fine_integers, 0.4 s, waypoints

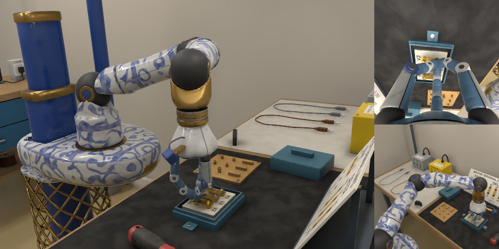R 540 -183 49, 0 0 -100, -91 41 0, 0, tips 0 -5 145, 7 4 145, -6 5 146. Base. Camera 899 -715 402, -55 78 -31, 83 56 -5
53969,-18317,4919,-17084,26355,-59,0,0,-540,14499,718,421,14497,-550,454,14569,0,0,0

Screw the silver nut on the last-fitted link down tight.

53978,-18310,4398,-16302,26836,-43,0,0,-124,14245,67,27,14096,150,-93,14069,-7,-14,-5
